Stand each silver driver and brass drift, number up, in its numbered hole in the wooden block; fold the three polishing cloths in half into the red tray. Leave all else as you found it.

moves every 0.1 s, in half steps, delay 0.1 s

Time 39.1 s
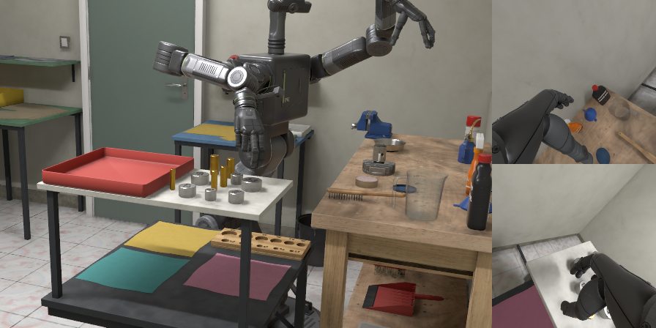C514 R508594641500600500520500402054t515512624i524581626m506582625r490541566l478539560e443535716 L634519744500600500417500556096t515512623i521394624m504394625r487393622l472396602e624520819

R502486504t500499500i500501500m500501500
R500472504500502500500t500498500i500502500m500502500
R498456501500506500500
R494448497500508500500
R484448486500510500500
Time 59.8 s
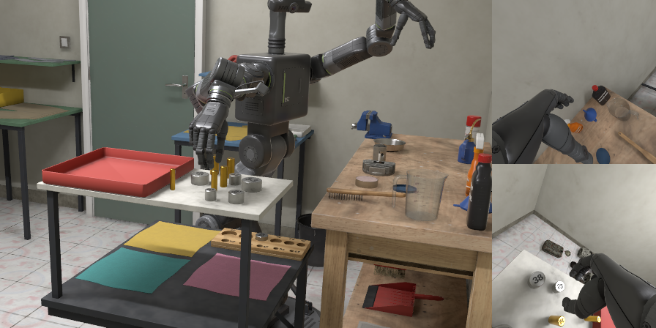C514 R482586596501600501461501408042t515518624i524575625m506575625r490540566l479539560e473560693 L634519744500600500417500556096t515512623i521394624m504394625r487393622l472396602e624520819

R499536498
R502524504
R500510504
hold
hold
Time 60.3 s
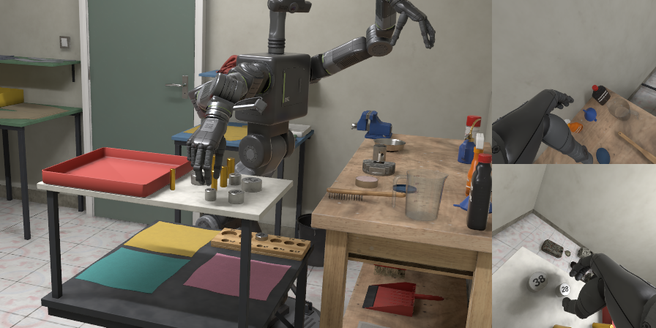C514 R482595594500600500461500408042t515518624i524575625m506575625r490540566l479539560e473562693 L634519744500600500417500556096t515512623i521394624m504394625r487393622l472396602e624520819

hold
hold
hold
R498494505
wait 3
R498504505
R498512505
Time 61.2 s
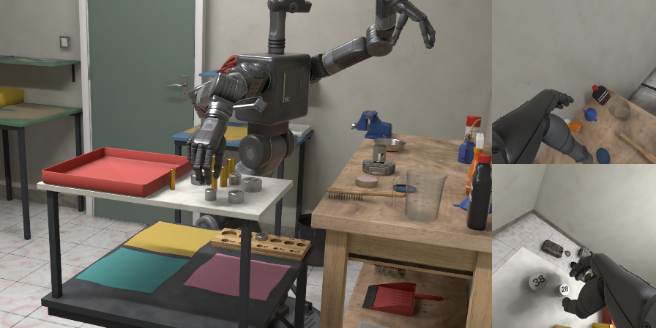C514 R482594594500600500461500408042t515518624i524575625m506575625r490540566l479539560e473561693 L634519744500600500417500556096t515512623i521394624m504394625r487393622l472396602e624520819

R498522505
R499528503
R499526503500502500500
R500518504
hold
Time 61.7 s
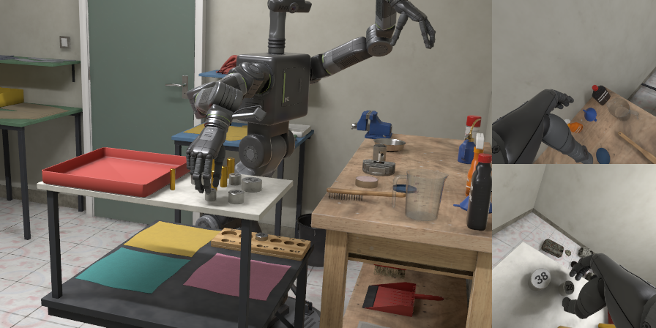C514 R482600594500600500460500408042t515518624i524575625m506575625r490540566l479539560e472563693 L634519744500600500417500556096t515512623i521394624m504394625r487393622l472396602e624520819

hold
hold
Rt500505500i500496500m500495500
hold
Ri500496500m500495500
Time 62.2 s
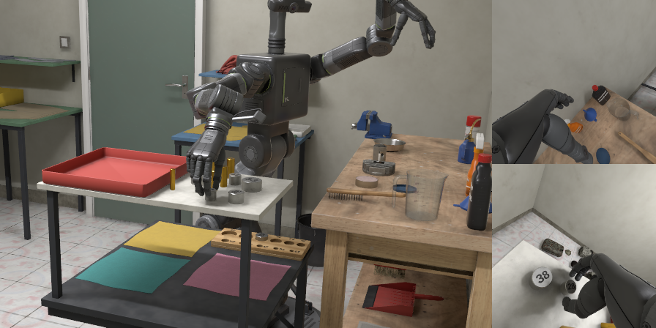C514 R481601594500600500460500408037t515521624i524573625m506573625r490540566l479539560e472563693 L634519744500600500417500556096t515512623i521394624m504394625r487393622l472396602e624520819

Rt500504500i500496500m500495500
Ri500496500m500495500
Rt500503500i500496500m500495500
Rt500504500i500496500m500495500
Ri500496500m500495500
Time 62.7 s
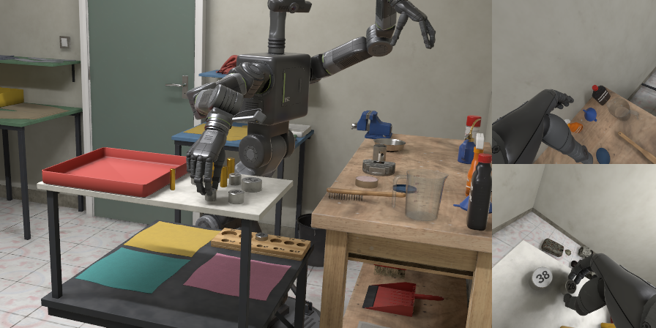C514 R482602594500600500460500408025t515526624i523567625m506565625r490540566l479539560e472563693 L634519744500600500417500556096t515512623i521394624m504394625r487393622l472396602e624520819

Rt500501500i500496500m500495500
Rt500503499i500499499m500499499
Rt500511497i499496499m500496498r500500498l500500498
Rt501520495i499494498m500493497r500500497
Rt502520494i499492498m500491496l501500497
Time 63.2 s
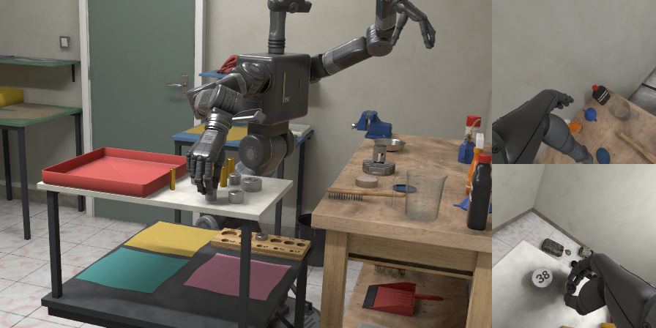C514 R482602594500600500460500408022t515527624i523565625m506563625r490540565l479539559e472563693 L634519744500600500417500556096t515512623i521394624m504394625r487393622l472396602e624520819

Ri499490497m500490496r500500497
Rr500500497l501501497
Rr500500497
Rr500500497l500500498
R500490504r500500497l500500498
R500476504
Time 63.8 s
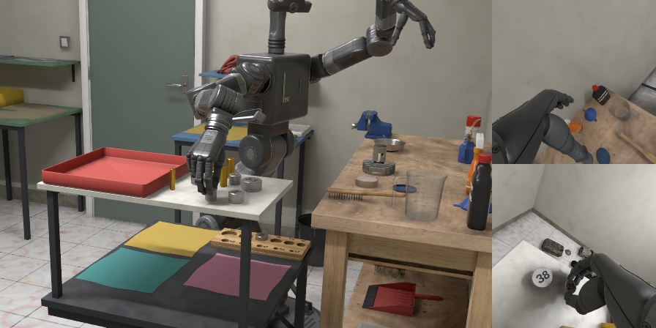C514 R482602594500600500460500408020t516529624i524565625m507563625r490540560l479540555e472563693 L634519744500600500417500556096t515512623i521394624m504394625r487393622l472396602e624520819

R500458504r500501497l500501498
R500442504
R501430511
R506426520r499501499l500501499
R512436536497498499500
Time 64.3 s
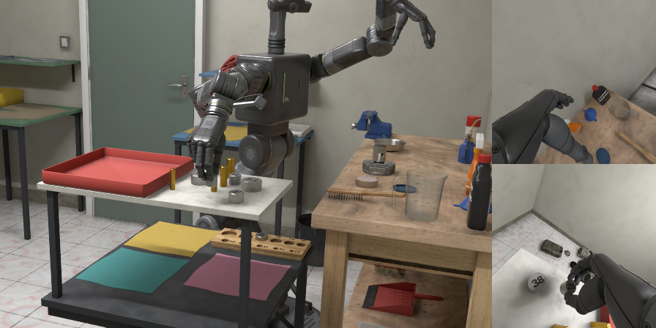C514 R482593594500600500460500408020t516529624i524565625m507563625r490541557l479541552e474561692 L634519744500600501417500556096t515512623i521394624m504394625r487393622l472396602e624520819

R522460559497494499500
R529478577500492500500r500502499l500500499
R537490589502492499500
R542496593502492499500
R542498593502494499500
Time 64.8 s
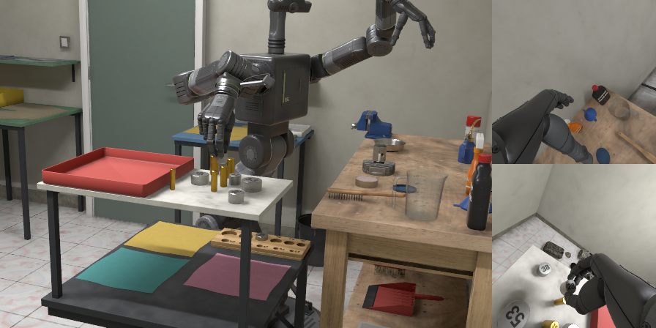C514 R487581607500600499464499407020t516529624i524565625m507563625r490543556l478542551e458552700 L634519744500600501417500556096t515512623i521394624m504394625r487393622l472396602e624520819

R542498593502494499500e459462537
R542498593502492499500e466472534
R541500591502492499500
R539498592502492499500
R541498591502492499500
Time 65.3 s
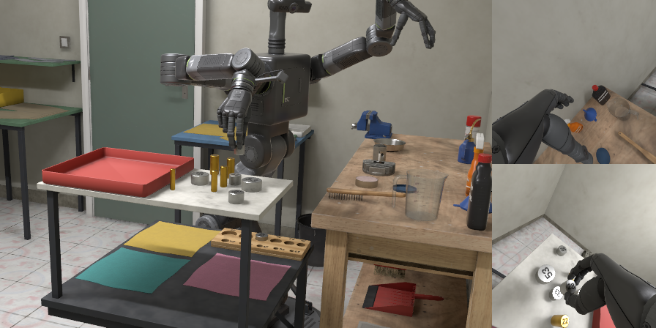C514 R497581630499600499470499405020t516529624i524565625m507563625r490543556l478542551e447542710 L634519744500600501417500556096t515512623i521394624m504394625r487393622l472396602e624520819

R541496591501492497500
R545500590501494497500
R549504585502496499500
R555512580503496501500e510512485
R561522574e519524472
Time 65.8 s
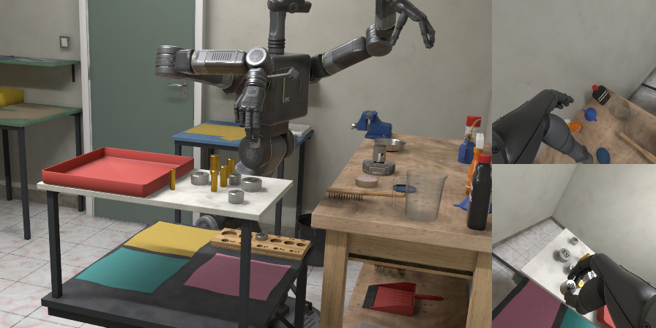C514 R509582655500600499476499403020t516529624i524565625m507563625r490543556l478542551e443538714 L634519745500600500417500556096t515512623i521394624m504394625r487393622l472396602e624520819

R562530567e526532464
R559534562
R548548554500498500500
R533564541
R518578531502498499500
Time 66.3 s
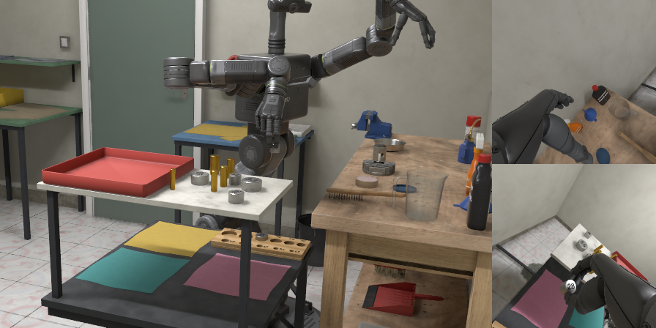C514 R524591672500600499477499403020t516529624i524565625m507563625r490543556l478542551e451545706 L634519744500600501417500556096t515512623i521394624m504394625r487393622l472396602e624520819

R510588524502496499500
R506590520500496500500
R506590520500496500500
R507592519500496500500
R507590519500496500500
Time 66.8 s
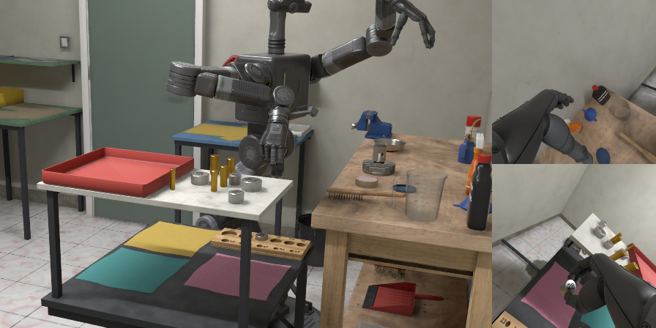C514 R527614678500600500480500402020t516529624i524565625m507563625r490543556l478542551e455549702 L634519744500600500417500556096t515512623i521394624m504394625r487393622l472396602e624520819

R510588524500496500500
R516584530
R525578539500496500500
R534572548500496500500
R539566552499496498500t503518494m499489495
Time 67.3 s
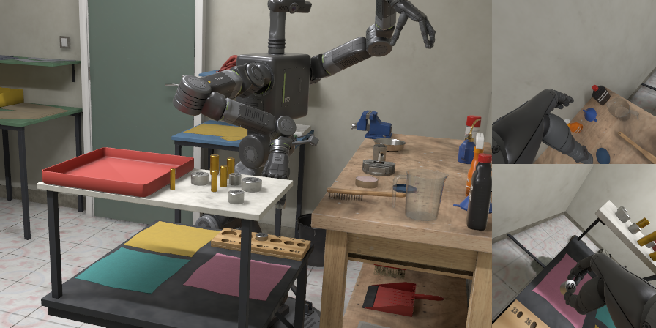C514 R531637685500600500483500401020t516529624i524565625m507563625r490543556l478542551e462562698 L634519744500600500417500556096t515512623i521394624m504394625r487393622l472396602e624520819

R539566554497496499500
R540568556498496501500e551580498
R540568556500496500500
R543564556500496500500m499491497
R541562557e556568512
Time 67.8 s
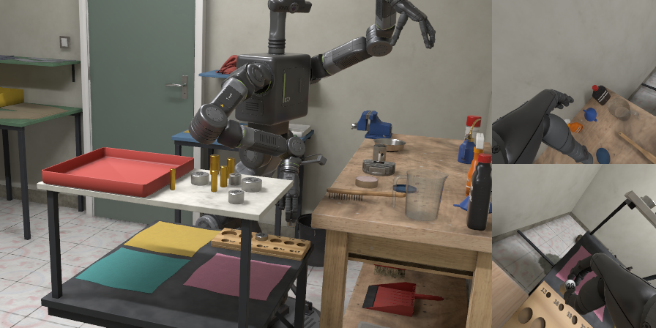C514 R541656698500600499487499401020t517529624i524565625m506562625r490543556l478542551e475584697 L634519744500600500417500556096t515512623i521394624m504394625r487393622l472396602e624520819

R538558555500498500500e564550505
R532550544e561528500
R523542531t500518495i498489497e551516498
R513534516e533508499
R504522507e517504498
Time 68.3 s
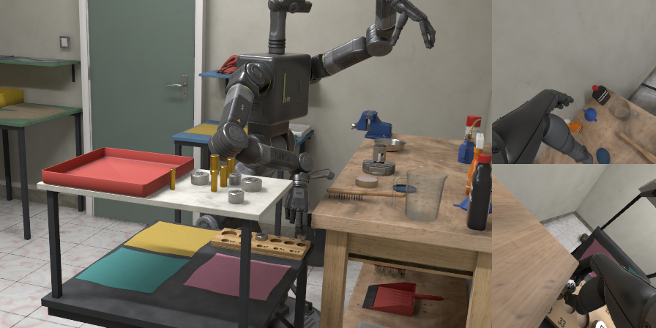C514 R550671710500600499489499401019t517529624i524565625m505561625r490543556l478542551e490596699 L634519744500600500417500556096t515512623i521394624m504394625r487393622l472396602e624520819

R500508504
hold
hold
hold
hold
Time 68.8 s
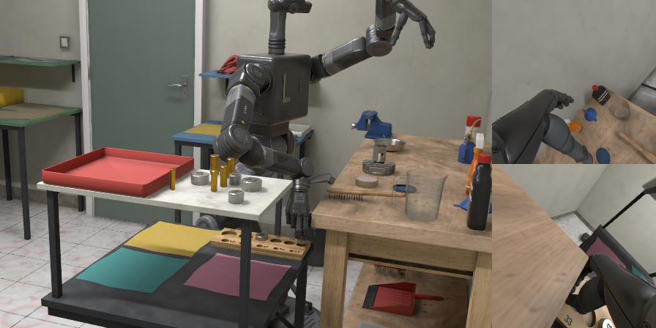C514 R551674711500600500489500401019t516529624i524564625m505561625r490543556l478542551e492596698 L634519744500600500417500556096t515512623i521394624m504394625r487393622l472396602e624520819

hold
R500498500
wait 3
R494496505
R486496507500502500500
R479496511500504500500
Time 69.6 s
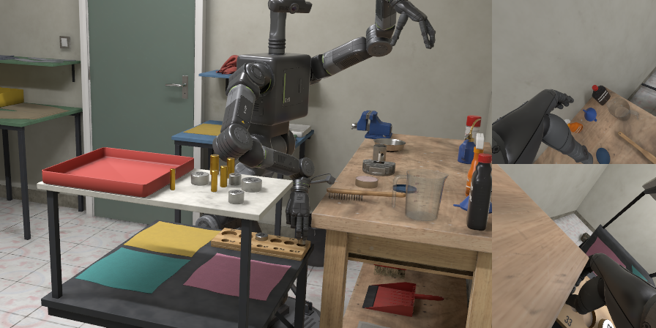C514 R550674711500600500489500401019t516529624i524564625m505561625r490543556l478542551e492596698 L634519744500600500417500556096t515512623i521394624m504394625r487393622l472396602e624520819

R477496512500504500500e492492497
R479496511500504500500e494490497
R484496508e497494499
hold
hold
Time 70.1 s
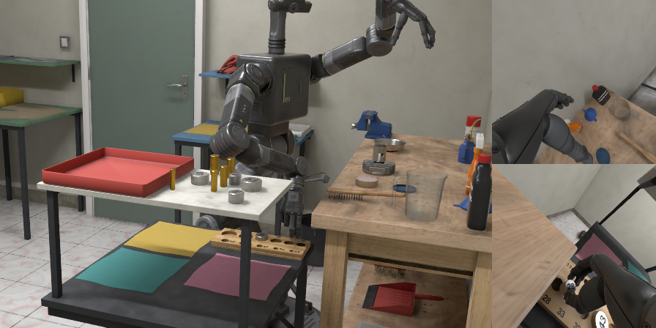C514 R546674713500600500486500401019t516529624i524564625m505561625r490543556l478542551e490595698 L634519744500600500417500556096t515512623i521394624m504394625r487393622l472396602e624520819

Rt500519494m501492497
hold
hold
R503498501500502500500
R507498501500504500500
